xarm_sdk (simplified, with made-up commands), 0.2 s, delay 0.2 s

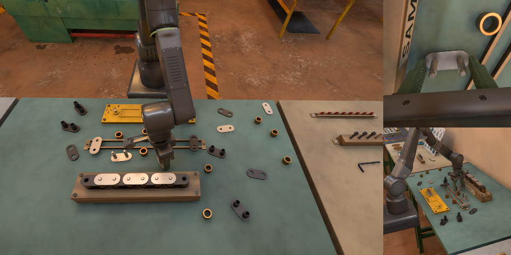R 526 74 26, 0 0 -100, -91 -41 0, 64. Base. Camera 837 140 626, -60 5 -80, 2 100 5
arm.set_servo_cartesian([526.3, 74.2, 25.8, 179.9, -0.2, -65.6])
arm.set_gripper_position(494)
base.move(0.0, 0.0, 0.0)

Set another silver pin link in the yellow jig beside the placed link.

arm.set_servo_cartesian([526.5, 73.5, 26.0, 179.9, -0.2, -65.6])
arm.set_gripper_position(311)
base.move(-0.1, -0.1, 0.0)
